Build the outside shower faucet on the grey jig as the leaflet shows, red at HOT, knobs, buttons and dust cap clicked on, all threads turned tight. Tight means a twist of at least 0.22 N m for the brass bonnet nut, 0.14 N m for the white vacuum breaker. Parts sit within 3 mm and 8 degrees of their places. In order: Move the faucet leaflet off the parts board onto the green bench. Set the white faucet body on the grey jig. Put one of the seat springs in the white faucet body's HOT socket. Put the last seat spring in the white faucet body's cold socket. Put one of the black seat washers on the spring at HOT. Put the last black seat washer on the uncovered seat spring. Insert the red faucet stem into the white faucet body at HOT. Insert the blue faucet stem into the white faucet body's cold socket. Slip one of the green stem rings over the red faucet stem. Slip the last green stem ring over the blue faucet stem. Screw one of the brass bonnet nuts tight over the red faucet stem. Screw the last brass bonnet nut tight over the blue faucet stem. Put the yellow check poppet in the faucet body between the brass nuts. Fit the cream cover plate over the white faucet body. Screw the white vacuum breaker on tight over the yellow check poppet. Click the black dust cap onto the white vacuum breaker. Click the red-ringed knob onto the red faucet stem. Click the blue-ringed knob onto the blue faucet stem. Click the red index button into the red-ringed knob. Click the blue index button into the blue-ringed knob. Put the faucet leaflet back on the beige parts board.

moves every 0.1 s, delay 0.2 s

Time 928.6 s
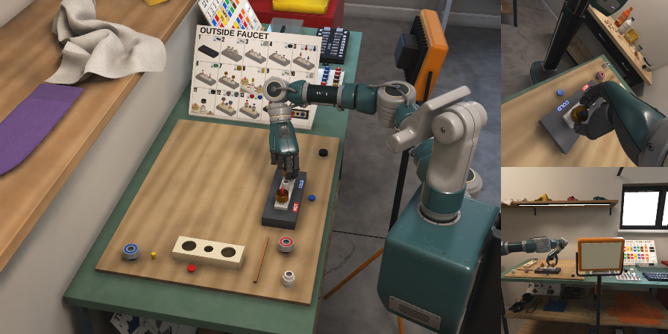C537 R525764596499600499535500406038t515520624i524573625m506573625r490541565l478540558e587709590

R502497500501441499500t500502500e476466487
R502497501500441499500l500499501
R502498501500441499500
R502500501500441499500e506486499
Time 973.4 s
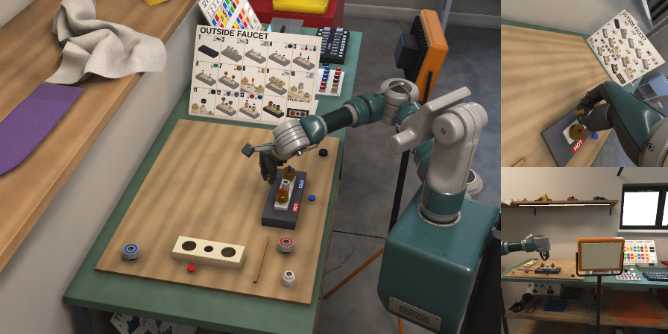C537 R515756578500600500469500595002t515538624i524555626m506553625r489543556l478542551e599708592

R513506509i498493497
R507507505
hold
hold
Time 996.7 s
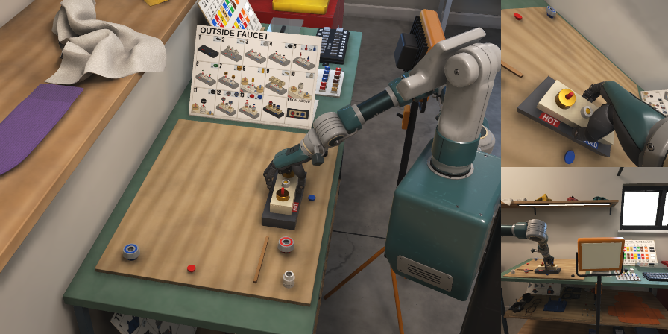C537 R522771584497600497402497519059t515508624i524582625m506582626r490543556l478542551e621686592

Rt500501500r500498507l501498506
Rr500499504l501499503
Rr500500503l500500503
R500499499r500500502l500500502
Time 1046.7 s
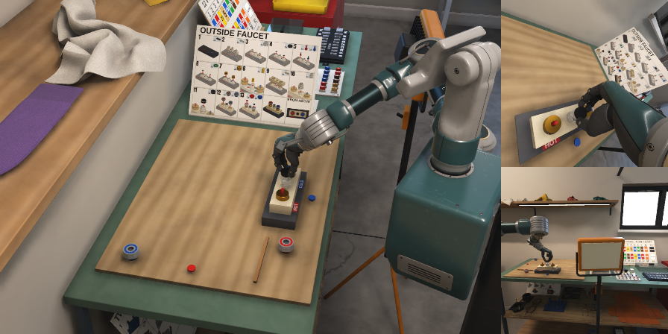C537 R523756584499600503446497584018t514530624i524564625m505562625r490543556l478542551e610681593

R501500498
R501500498
R501501499
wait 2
R500500499
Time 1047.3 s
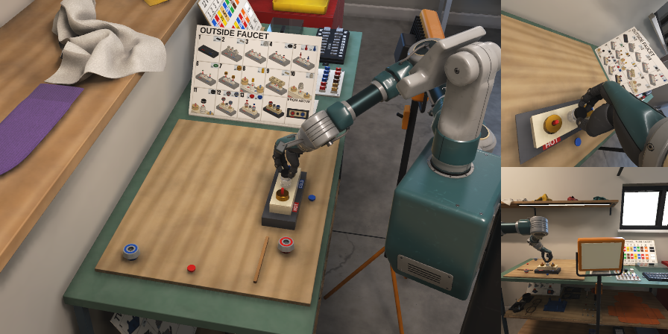C537 R523756584499600503446497584018t514530624i524564625m505562625r490543556l478542551e610681593

R499501499
R500502499
R500503498
R501504499
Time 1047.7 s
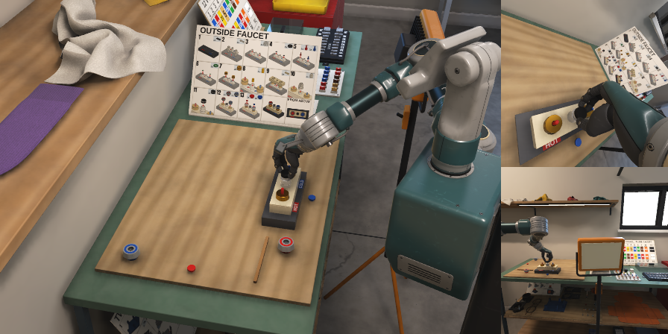C537 R523757584499600503446497584018t514530624i524564625m505562625r490543556l478542551e610681593

R500505499t505530489i497483494
R501505499
R501505498
R501506499
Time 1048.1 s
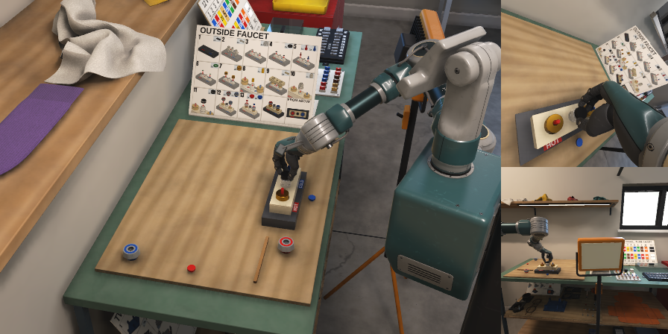C537 R523759584498600503446497584018t514529624i524563625m505561625r490543556l478542551e610682593

R501507499
R501507499
Rt505531488m501487495
hold
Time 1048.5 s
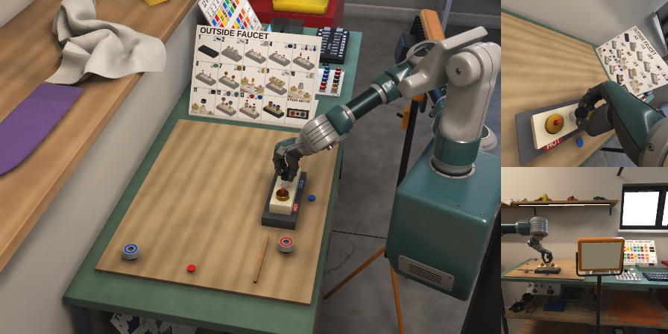C537 R523759584498600503446496584018t514529624i524563625m505561624r490543556l478542551e609682593

hold
R500503499
R500500499t503524492i498488496m499490496
R500500499t501508498i499496499m500497499
R500500498t500499500i500501500m500501500
R501500498t500499500
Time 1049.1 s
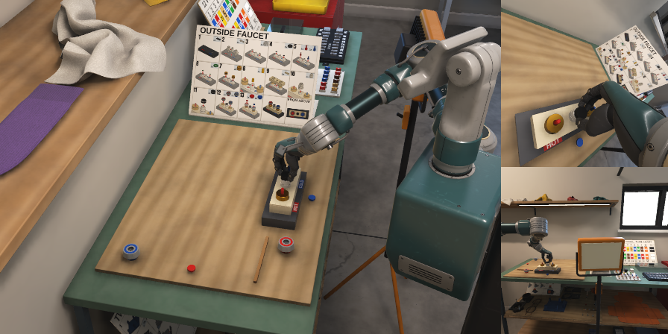C537 R523759584498600502446497584018t514529624i524563625m506561625r490543556l478542551e609682593

Rt500499500i500502500m500502500
Rt500499500i500502500m500502500
Rt500495500i500506500m500507500r500499501l500499501
Rt501495500i500506500m500507500r500499502
Rt501497500r500498506l501498505
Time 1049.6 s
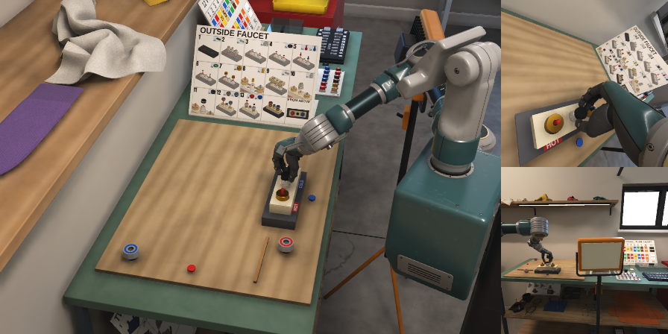C537 R523759584499600503446497584026t514525625i524567625m507566625r490543556l478542551e610682593

Rt501500500i500501500r500499504l501499504
Rl501499506
Rt500501500r500498503
R500498499r500498503l500499503
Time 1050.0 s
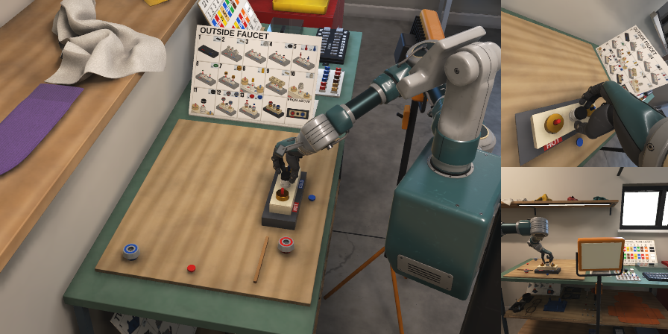C537 R523759584498600503446497584034t515522625i524571625m507571625r490541561l479540556e610682593

R500491499r500499503
R500483498l500500501e503492499
R500479498r500501501e504490499
R500480498r500501501
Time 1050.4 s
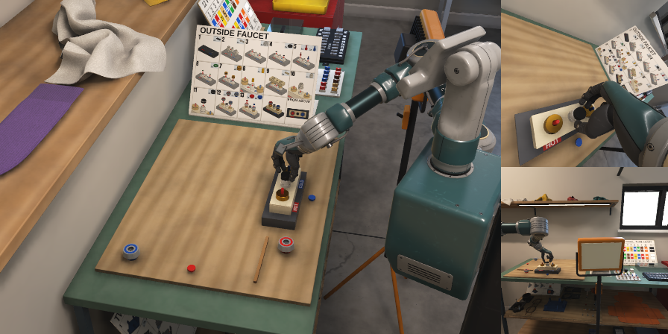C537 R523756584499600503446497584033t515523625i524571625m507571625r490539564l478539559e610681593

R500487499r500501501
hold
R500498499
hold
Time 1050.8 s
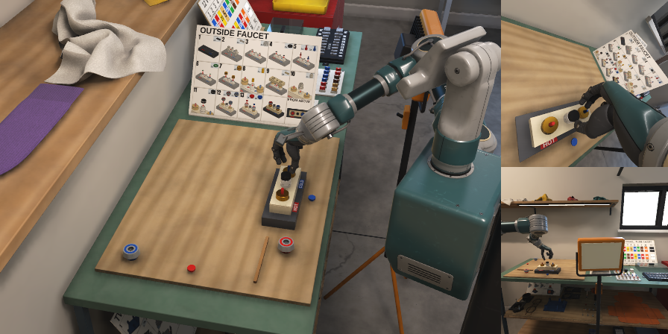C537 R523751584498600503446497584033t515523625i524571625m507571625r490540566l478539559e611678593

hold
hold
R501501489t500495500i499506500m500505500
R500503479t500490500i499511500m500510500
R500505468
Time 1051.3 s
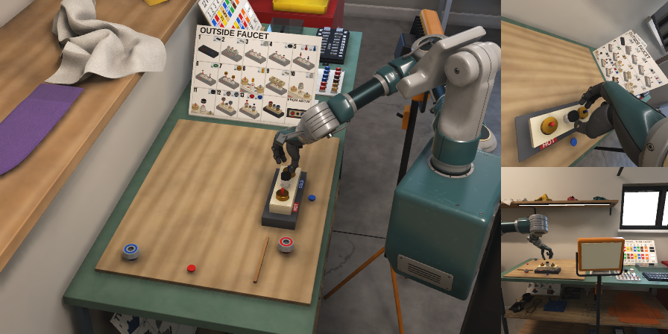C537 R523751583498600503446497584035t515522625i524572625m507572625r490540566l478539559e611678593

R499505462i500505500
R500507454
R500508449
R501508447e461504496
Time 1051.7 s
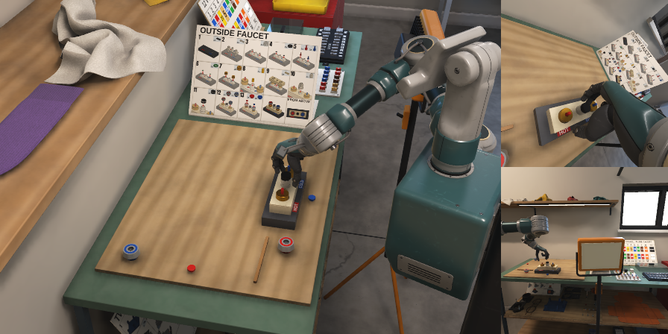C537 R523753566499600503446497584053t515513625i523581625m507581625r490540566l478539559e602679593

R500508447499500500500e456504492
R500509450
R500510453499500499500
R500513460499500499500
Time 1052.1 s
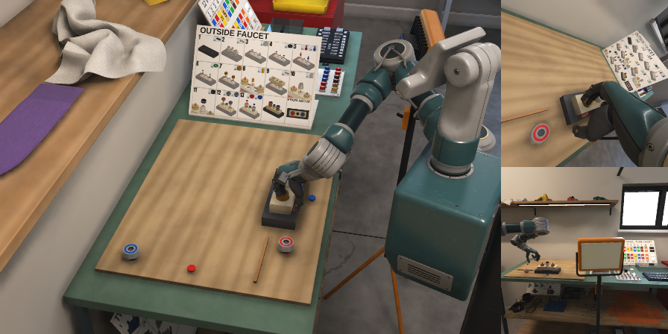C537 R523757548499600502446498584053t515513625i523581625m507581625r490540566l478539559e584682589

R499515467
R499519478499500500500
R498521487
R499519495
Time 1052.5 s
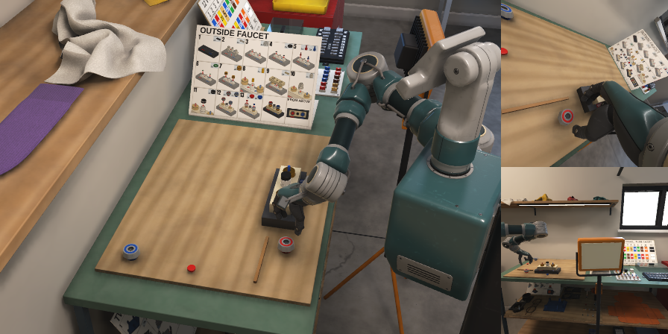C537 R523763535500600501446499584053t515513625i523581625m507581625r490540566l478539559e571688584

R499515499
R499508500
R500503499
hold
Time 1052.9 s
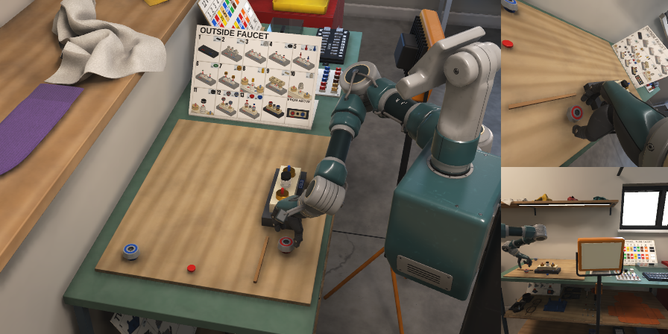C537 R523769534500600500446499584053t515513625i523581625m507581625r490540566l478539559e569692583

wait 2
R499506501
R498513504
R498517504
R499515503t500504500i500497500m500497500
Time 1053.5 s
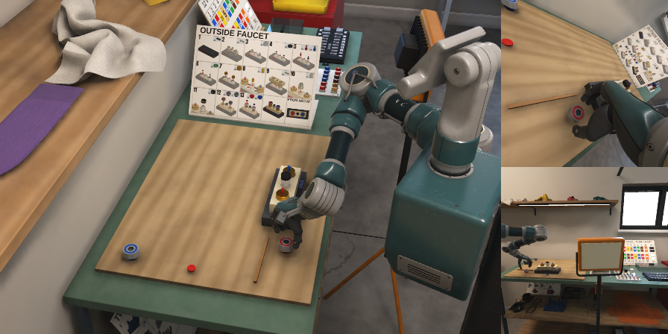C537 R522772535500600500446499584053t515513625i523581625m507581625r490540566l478539559e569693583

R500513501t500507500i500495500m500495500
R500509500i500495500m500495500
R500505498t500505500i500495500m500495500
Rt500504500i500496500m500495500
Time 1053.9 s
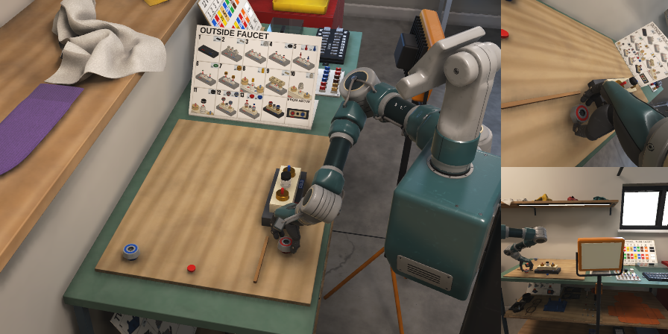C537 R522777537499600500446499584042t515519625i523576625m507576625r490540566l478539559e570696583

Rt500504500i500496500m500495500
Rt500499500i500499500m500500499
Rt500507499i500498500m500497499
Rt501516497i499494499m500493498r500500497l501500497
Rt502522494i499491498m499490497
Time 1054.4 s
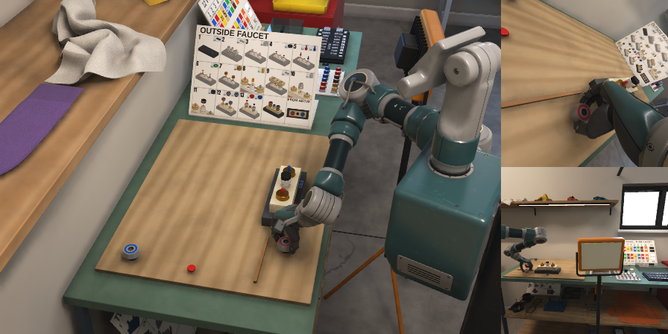C537 R522778536499600500446499584039t515519625i524574625m507574625r490540566l478539559e569697583

Rt502520495r500500497
Rt501520495i499489498m500489497r500500497l501501498
Rl501501498
Rr500500497l500500498
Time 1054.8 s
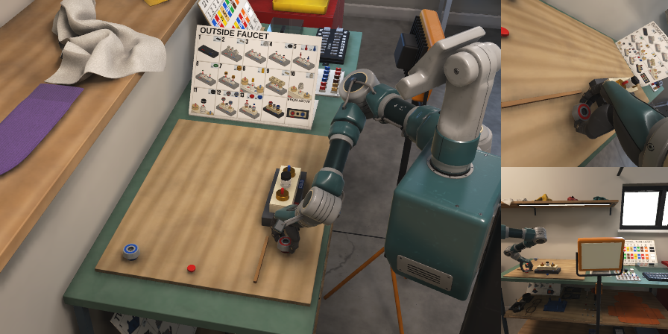C537 R522778536499600500446499584035t515523624i523573625m506573625r490540562l479539557e569697583

Rr500500497l500500498
hold
R500494499r500501498l500501498
R500485499
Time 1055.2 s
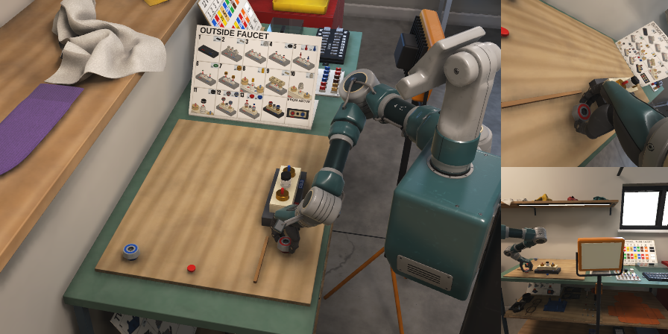C537 R522778536499600500446499584035t515522624i524573625m507573625r490540559l479540554e569697583

R500474503
R500466510r500501499l500501499
R500463521500498499500
R500464532500496499500
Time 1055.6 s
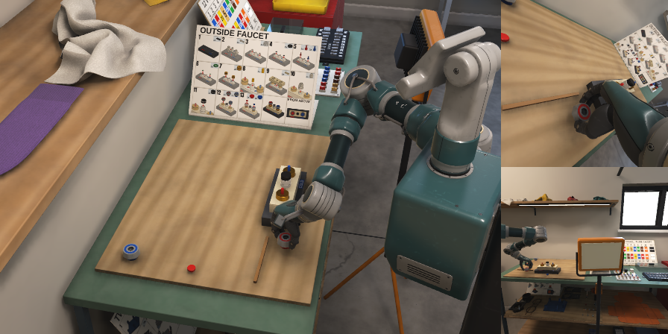C537 R521771537499600500446499584035t515522624i524573625m507573625r490541557l478541552e572691585

R500468539500493499500t502520495r499501499l500500499
R500474542500490500500
R500479540500488500500
R500482537500489500500
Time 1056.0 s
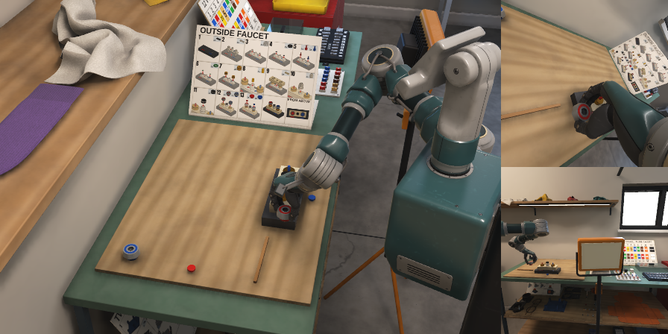C537 R521757551500600500440500580035t515522624i524573625m507573625r490542556l478542551e590680591

R500485532500490500500
R499489528500492500500
R499495522500494500500
R499502515500497500500
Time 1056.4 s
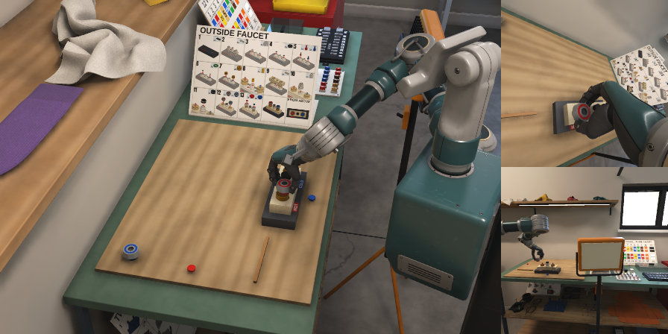C537 R521750566500600500429500570035t515522624i524573625m507573625r490542556l478541551e607677593

R499505508500498500500
hold
hold
hold
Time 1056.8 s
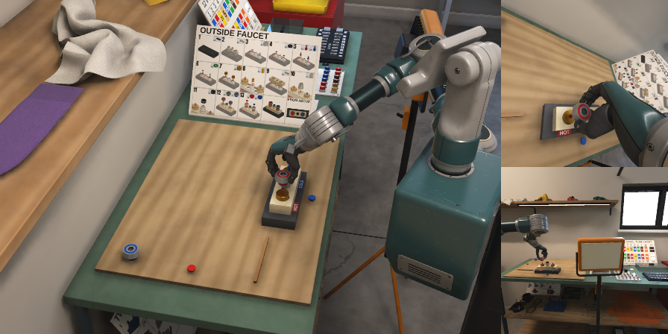C537 R520751572500600500425501567035t515522624i524573625m507573625r490542556l478541551e610678593

hold
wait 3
R501501498501500500500t503529491i498485496m499485495r500501500
R501502497501500501500t503533489i498483496m499483495
R501504497501500502500t503534488i498482495m499482494
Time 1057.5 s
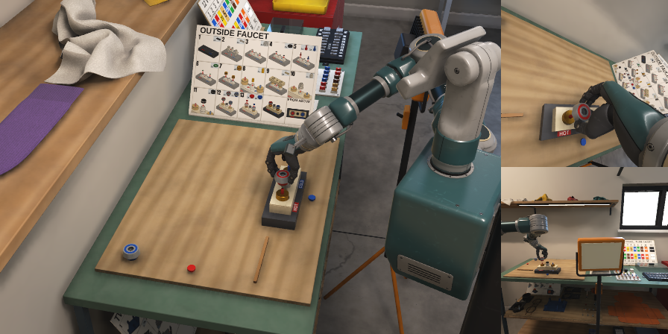C537 R520751572500600500425500567035t515523624i524573625m506573625r490542556l478541551e610678593

R501505497501500502500
R501506498501500502500e501501500
R500506498501500501500
R500505499
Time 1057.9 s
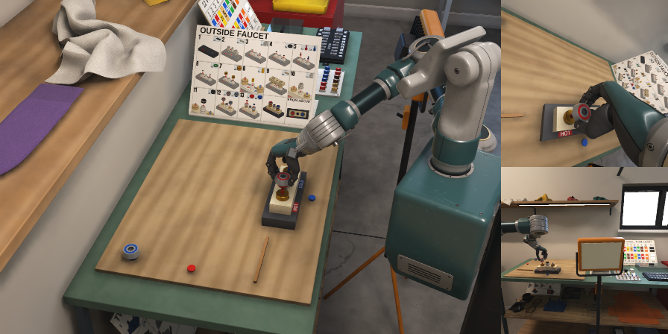C537 R520753572498600501426497567034t515523624i524572625m506572625r490543556l478541551e610679593

R500504499
hold
R500501498
R501500497
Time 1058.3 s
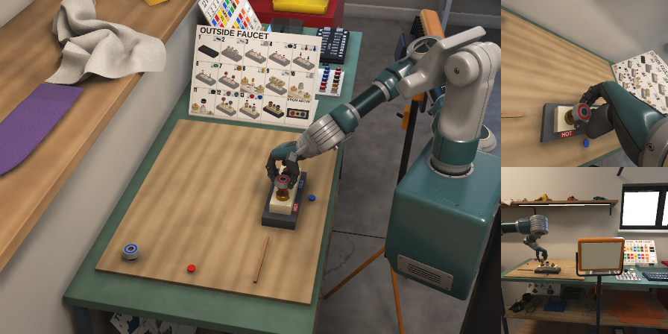C537 R520755572497600502426497567034t515523624i524572625m506572625r490543556l478541551e609679593

R501500498
hold
R501500500
hold
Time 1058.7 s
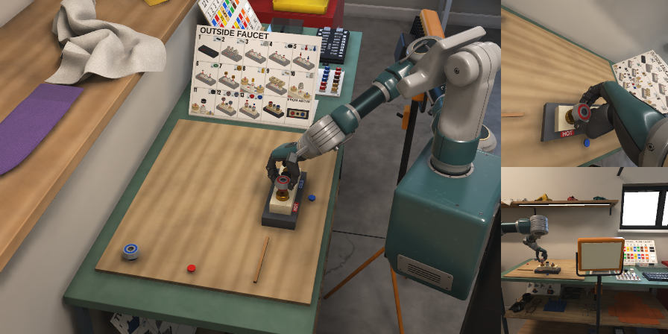C537 R520755572497600502426497567034t515523624i524572625m506572625r490543556l478541551e609680593

R500501499
hold
R499502498
R500503498
